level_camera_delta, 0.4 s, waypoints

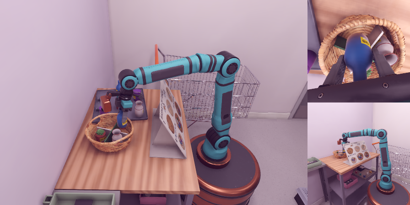R -151 705 853, -18 98 -9, 45 0 -90, 53. Base. Camera 1692, 2 58 82, 100 -3 0

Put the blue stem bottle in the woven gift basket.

R501517501500500500495 B500500500
